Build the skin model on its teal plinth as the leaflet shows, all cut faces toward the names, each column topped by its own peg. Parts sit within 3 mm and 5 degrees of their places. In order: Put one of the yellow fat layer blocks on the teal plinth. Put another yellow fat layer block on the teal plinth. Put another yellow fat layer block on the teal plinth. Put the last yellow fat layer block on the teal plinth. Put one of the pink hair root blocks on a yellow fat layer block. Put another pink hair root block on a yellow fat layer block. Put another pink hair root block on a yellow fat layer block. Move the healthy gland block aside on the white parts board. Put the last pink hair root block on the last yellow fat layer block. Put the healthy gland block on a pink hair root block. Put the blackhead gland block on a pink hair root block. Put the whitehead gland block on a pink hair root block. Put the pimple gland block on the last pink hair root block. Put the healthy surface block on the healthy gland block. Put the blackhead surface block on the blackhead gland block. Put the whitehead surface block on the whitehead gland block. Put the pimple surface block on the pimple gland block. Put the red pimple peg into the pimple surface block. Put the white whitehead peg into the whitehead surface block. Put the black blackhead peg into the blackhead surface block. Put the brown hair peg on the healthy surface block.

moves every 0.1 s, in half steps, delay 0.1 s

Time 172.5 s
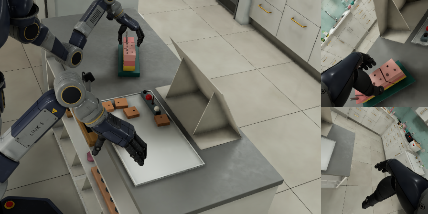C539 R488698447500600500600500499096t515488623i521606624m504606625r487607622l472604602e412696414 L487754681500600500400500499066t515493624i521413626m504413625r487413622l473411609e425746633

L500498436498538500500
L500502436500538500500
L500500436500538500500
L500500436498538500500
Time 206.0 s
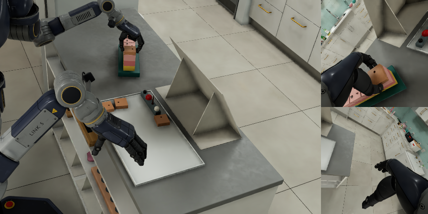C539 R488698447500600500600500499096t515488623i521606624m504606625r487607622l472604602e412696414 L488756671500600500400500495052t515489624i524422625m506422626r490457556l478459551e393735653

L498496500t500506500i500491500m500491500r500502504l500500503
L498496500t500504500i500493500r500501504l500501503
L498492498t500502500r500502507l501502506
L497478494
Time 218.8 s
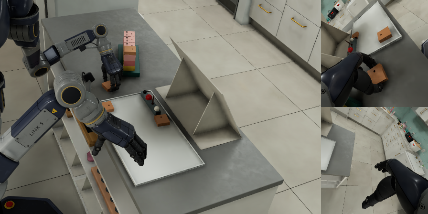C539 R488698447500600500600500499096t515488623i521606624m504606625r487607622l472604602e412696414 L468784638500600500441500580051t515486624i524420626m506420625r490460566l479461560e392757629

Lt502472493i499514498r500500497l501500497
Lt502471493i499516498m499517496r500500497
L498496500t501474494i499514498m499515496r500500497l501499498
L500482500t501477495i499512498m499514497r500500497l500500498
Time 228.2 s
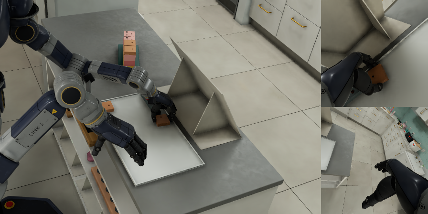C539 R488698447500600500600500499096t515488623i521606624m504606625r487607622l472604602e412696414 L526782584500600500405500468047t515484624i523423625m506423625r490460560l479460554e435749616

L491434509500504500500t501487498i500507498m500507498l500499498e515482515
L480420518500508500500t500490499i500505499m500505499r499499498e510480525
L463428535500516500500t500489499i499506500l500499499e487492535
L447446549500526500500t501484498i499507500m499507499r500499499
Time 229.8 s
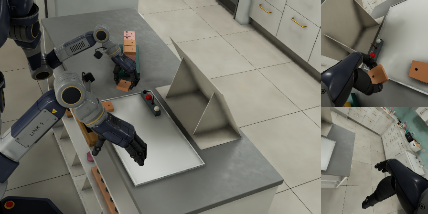C539 R488698447500600500600500499096t515488623i521606624m504606625r487607622l472604602e412696414 L484771624501600500406501533047t515485624i524423626m506423625r490457556l478458551e396759626

L443536553500524502500
L445536551500524500500
L452536544500524500500
L461534535502520500500
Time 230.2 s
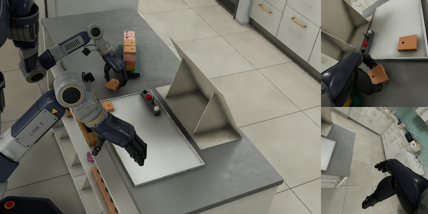C539 R488698447500600500600500499096t515488623i521606624m504606625r487607622l472604602e412696414 L472779635500600499413501549047t515485624i524423626m506423625r490457556l478458551e389760623

L476526522502512500500
L489518507500504502500
hold
L500502500
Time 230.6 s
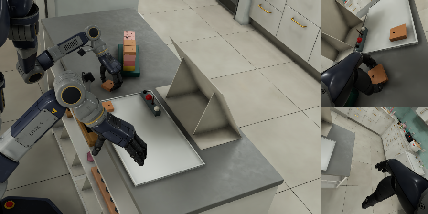C539 R488698447500600500600500499096t515488623i521606624m504606625r487607622l472604602e412696414 L468784639500600500417500556047t514485624i524423625m506423625r490457556l478458551e387760622

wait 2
Lt502488499i499506499m500505499
L498500502t501496500i500502500m500502500
Lt500501500i500499500m500499500
L498498500t500502500i500498500m500498500
Lt500503500i500497500m500497500
L498498500t500504500i500496500m500496500
L500496502t500507500i500492500m500492500r500502504l501502502
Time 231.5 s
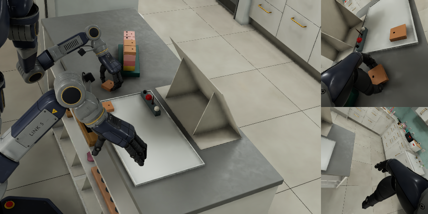C539 R488698447500600500600500499096t515488623i521606624m504606625r487607622l472604602e412696414 L468783639499600500417500556053t515488625i524421625m506421625r490457556l478458551e387760623

L500492502t500505500i500493500l501503503
L498474500r500502507l501502506e499492516
L498458500r500500504l500501505e500488524
L496458500500496500500r500500502e502490520
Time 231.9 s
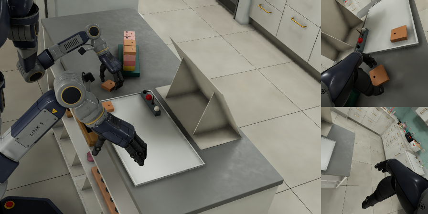C539 R488698447500600500600500499096t515488623i521606624m504606625r487607622l472604602e412696414 L468782639499600500417500556066t515494625i524414626m506413625r490459559l479461554e387760624

L498470500500490500500r500500502l500500502
L498482502500480498500r500500502l500500502
L498492502500468500500r500500502
L498498500500464500500r500500502
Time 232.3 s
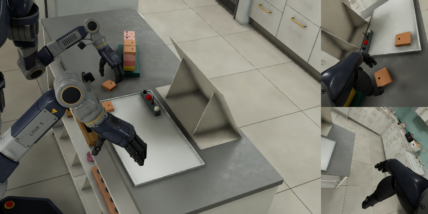C539 R488698447500600500600500499096t515488623i521606624m504606625r487607622l472604602e412696414 L468774639500600500413500549067t515494625i524413626m506413625r490459564l478461559e387759626

L500498500500464500500e509522451
L498498500500464500500r500501501
L498500498500464500500e513520447
L498500500502462500500
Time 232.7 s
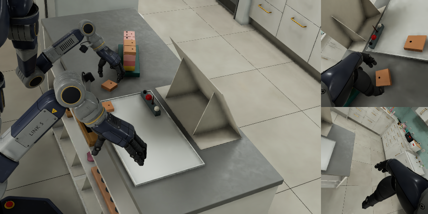C539 R488698447500600500600500499096t515488623i521606624m504606625r487607622l472604602e412696414 L468774639500600500404500526067t515494625i524413626m506413625r490459566l478461559e388763616

L498498500502462500500
L498498502500464500500
L498500502500464500500
L498498500500464500500
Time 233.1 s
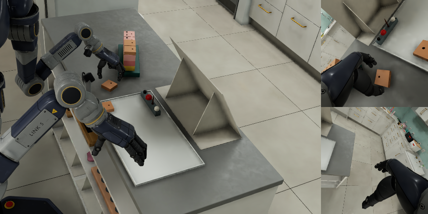C539 R488698447500600500600500499096t515488623i521606624m504606625r487607622l472604602e412696414 L468774639500600500400500495067t515494625i524413626m506413625r490460566l478461559e389766607

L498498500500464500500
L500498500500464500500
L500498500502464500500
L498500500502464500500
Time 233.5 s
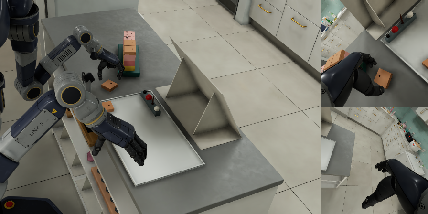C539 R488698447500600500600500499096t515488623i521606624m504606625r487607622l472604602e412696414 L468773639500600500405500468067t515494625i524413626m506413625r490460566l478461559e389767601

L498500500500464498500
L498498502500464498500
L498498502500464500500
L498500502500464500500
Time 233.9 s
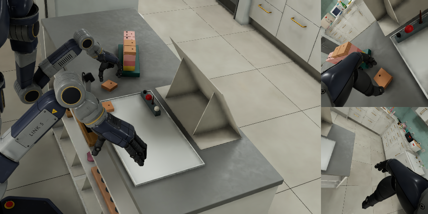C539 R488698447500600500600500499096t515488623i521606624m504606625r487607622l472604602e412696414 L468773639500600500418501443067t515494625i524413626m506413625r490460566l478461559e389767597

L498500502500464500500
L498500500500462502500
L500498500500464500500
L500500502500478500500
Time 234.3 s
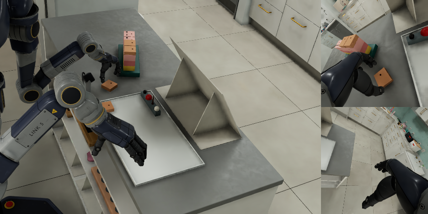C539 R488698447500600500600500499096t515488623i521606624m504606625r487607622l472604602e412696414 L468773639500600500437500423067t515494625i524413626m506413625r490460566l478461559e390767599

L498500502
hold
hold
hold
hold
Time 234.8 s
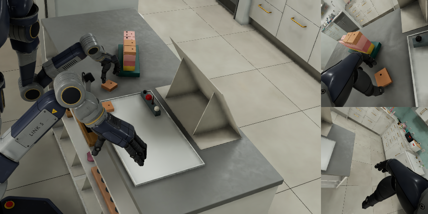C539 R488698447500600500600500499096t515488623i521606624m504606625r487607622l472604602e412696414 L468773639500600500444500417067t515494625i524413626m506413625r490460566l478461559e391767601

hold
L498502502
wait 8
L496520502500502500500
L496542502498504500500t500497500i500504500m500504500
